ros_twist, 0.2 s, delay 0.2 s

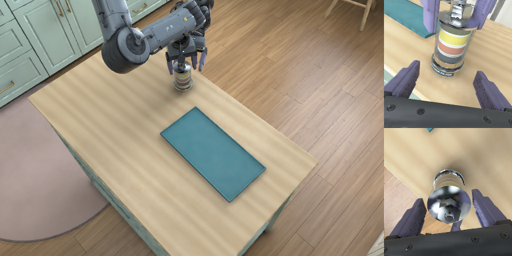R 239 -166 107, 1 0 -100, -77 -63 -1, 81. L 226 -96 47, 15 -92 -37, -99 -16 0, 94. Base. Camera 658 -921 1036, -25 48 -84, 91 42 -3

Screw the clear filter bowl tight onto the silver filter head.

right_twist: {linear: {x: 0.000, y: 0.000, z: 0.001}, angular: {x: -0.01, y: -0.01, z: 1.83}}
right_gripper: {position: 0.081}
left_twist: {linear: {x: 0.000, y: 0.000, z: 0.000}, angular: {x: 0.00, y: 0.00, z: 0.00}}
left_gripper: {position: 0.094}
cmd_vel: {linear: {x: 0.000, y: 0.000}, angular: {z: 0.00}}
